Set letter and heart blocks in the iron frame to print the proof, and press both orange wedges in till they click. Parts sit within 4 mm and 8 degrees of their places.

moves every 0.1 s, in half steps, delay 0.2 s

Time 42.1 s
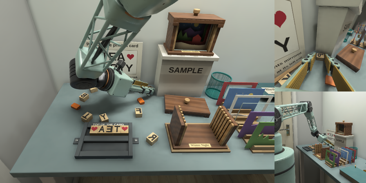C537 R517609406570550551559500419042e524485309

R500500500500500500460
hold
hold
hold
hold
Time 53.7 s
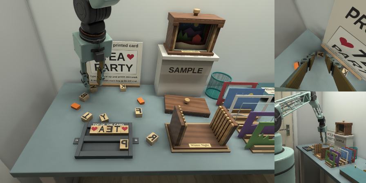C537 R453602402484596522581500559047e539457314

R497510504
R494520507
R495526509
R496522506
R497510504
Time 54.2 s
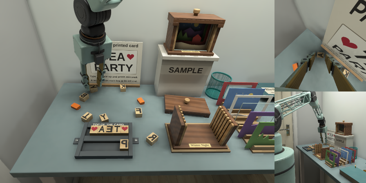C537 R453605403484596522581500559047e538459315

hold
hold
R500500500501500502460
R500502500501500502460
R500500500500500500460
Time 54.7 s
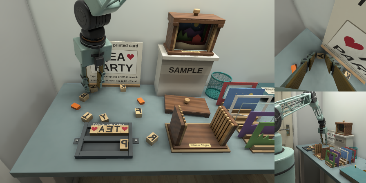C537 R452607404484596522581500559047e538462316

hold
R500500500500500500463
hold
hold
hold
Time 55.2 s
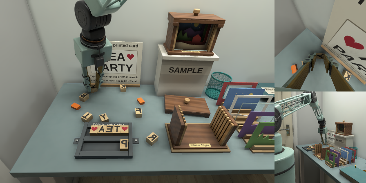C537 R452607404483596522581500559034e538462316

hold
hold
R500488500
R501472497500502500500
R508456481500514500500
R516454459499530498500
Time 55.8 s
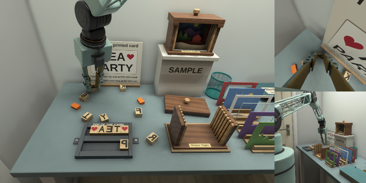C537 R452606404483596522581500559033e538461316

R522466443501544497500
R525484435500550496500
R525496431498552496500
R528498427498554496500
R528496427498558496500
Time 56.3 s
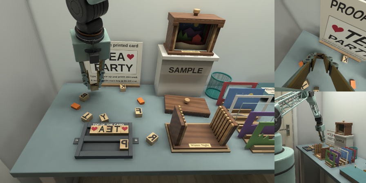C537 R457597393489596527594501534033e538447307

R529500425497560495500
R529500422497562495500
R533498416498566496500
R536498412498572496500
R540498406496576497500
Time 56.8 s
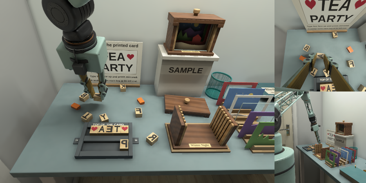C537 R465596373504596528598501481033e533439295

R542498401496580495500
R543496395496584495500
R545500395496586497500
R543500400495584498500
R540502411495576498500
